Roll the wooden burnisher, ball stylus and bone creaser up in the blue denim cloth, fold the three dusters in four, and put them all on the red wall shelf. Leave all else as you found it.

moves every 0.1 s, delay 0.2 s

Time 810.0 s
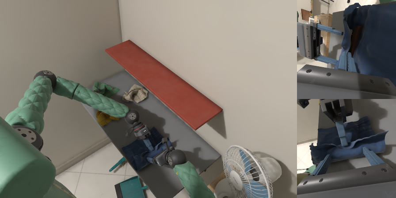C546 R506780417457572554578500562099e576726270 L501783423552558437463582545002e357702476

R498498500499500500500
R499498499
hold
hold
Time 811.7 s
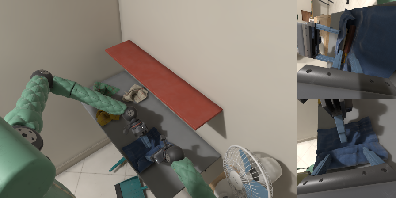C546 R505780418458574552578500562099e575725273 L497782429551558436464581545025e354701476

L491490510508500507500
L494492507507500505500
L496494503504500503500
L498497500502500502500
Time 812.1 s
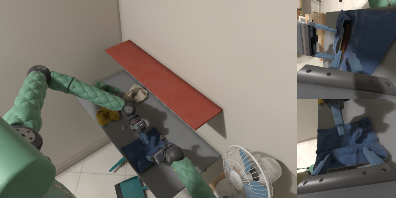C546 R505780418458574552578500562099e576726273 L493779433545568443457573553030e352694477

hold
L500499499
hold
hold
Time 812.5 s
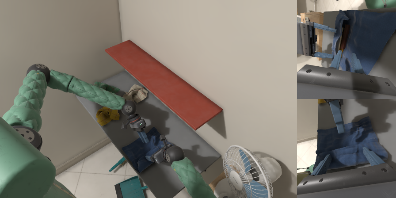C546 R505780418458574552578500562099e576726273 L493778434544571445456571555030e352693478

L501498497499500499500
L502497495498500498497
L505497491496500497500
L508496487495500495500
L511496484494500494500
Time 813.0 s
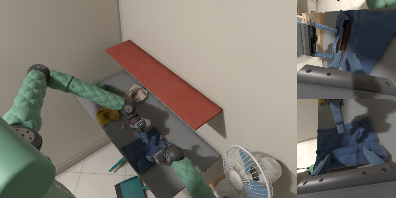C546 R505780418458574552578500562099e576726273 L493778433545569444456572554030e352693477

L512495483493500494500
L511498484494500496500
L509500487496500497500
L507502488
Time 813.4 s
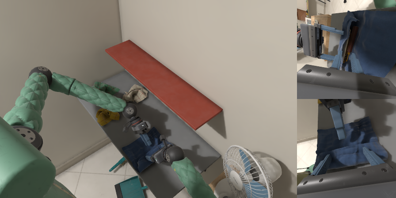C546 R505780418458574552578500562099e576726273 L497777427550561438462579548027e354697477

L506504489
L506504491
L505503493
L503502494
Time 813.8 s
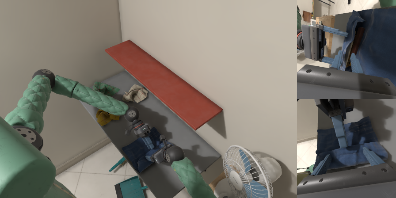C546 R505780418458574552578500562099e576726273 L501778423551557436465582545027e357701477

L502501496
hold
hold
hold
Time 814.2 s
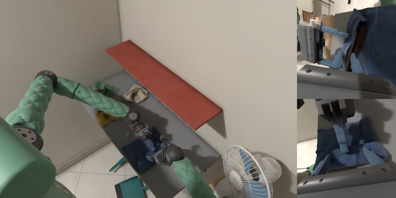C546 R505780418458574552578500562099e576726273 L503780421551557436464582545027e359703477

hold
L500498498500500500486
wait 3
L499498499500500500487
hold
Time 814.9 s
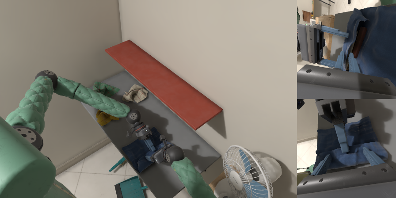C546 R505780418458574552578500562099e576726273 L503780421551557436464582545013e359703477

hold
hold
hold
hold
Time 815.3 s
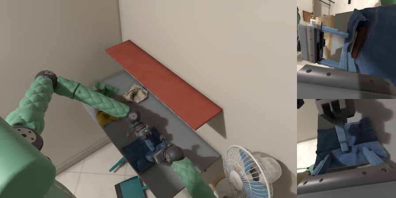C546 R505780418458574552578500562099e576726273 L503780421551557436464582544002e359703477

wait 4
L500499499
L499500500501500500500
L498501501e504499501
L497502502501499501500
L496502503
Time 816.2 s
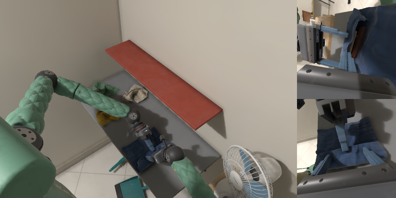C546 R505780418458574552578500562099e576726273 L502780421551557436464582545002e359703477

L496503504502500501500
L496503504
L497504503501500501500
L497505502501500501500
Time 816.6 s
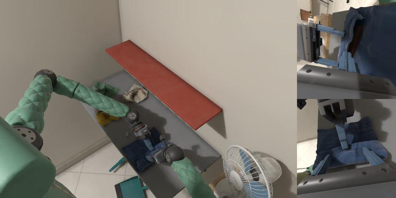C546 R505780418458574552578500562099e575725273 L501782423551559437463581546002e358701477

L497505501502500501500
L497505501502500501500
L498504501
L499502501501500501500
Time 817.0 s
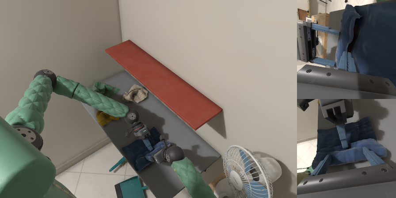C546 R505780418458574552578500562099e575725273 L500785425550561438462580547002e358701477

L499501500
hold
hold
hold
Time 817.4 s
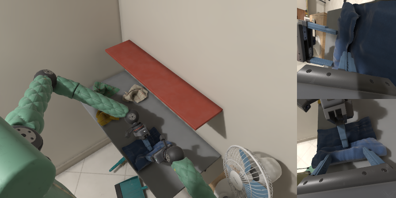C546 R505780418458574552578500562099e575725273 L499786425549562439461579548002e358701477

hold
L500498499500500500510
L500498499500500500506
hold
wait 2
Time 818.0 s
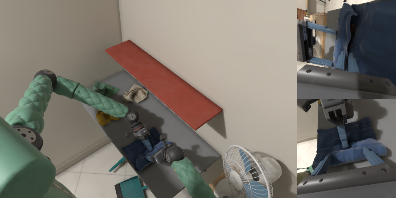C546 R505780418458574552578500562099e575725273 L499786425550562439461579548009e358702477

hold
L500499498501500500507
hold
hold
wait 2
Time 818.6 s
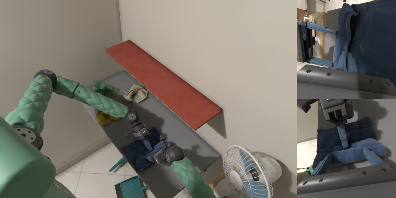C546 R505780418458574552578500562099e575725273 L499786425550562439461579548013e358701477

hold
L499498499
hold
L499498500
L498497501
L497496502
L496495504
L495495505
